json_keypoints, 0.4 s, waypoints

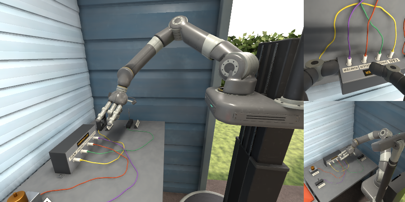R 666 -14 159, 25 32 -91, -9 95 31, 50, tips 0 -38 159, 30 125 157, 0 35 161, -30 125 156. Base. Camera 310 646 509, 17 -93 -31, -98 -18 -2
{"arm": {"points": [635.2, -52.2, 268.8, 669.0, -46.8, 148.6, 662.5, 19.3, 170.0], "thumb": [0.0, -37.7, 159.2], "index": [30.3, 125.0, 156.8], "middle": [0.0, 35.3, 161.5], "ring": [-30.3, 125.5, 156.2]}, "base": [0.0, 0.0, 0.000]}

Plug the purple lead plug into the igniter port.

{"arm": {"points": [608.8, -47.7, 265.9, 646.1, -50.9, 146.7, 640.7, 16.7, 163.7], "thumb": [0.0, -38.5, 159.5], "index": [30.3, 125.5, 156.3], "middle": [0.0, 35.4, 161.4], "ring": [-30.3, 125.8, 156.1]}, "base": [0.2, 0.0, 0.000]}
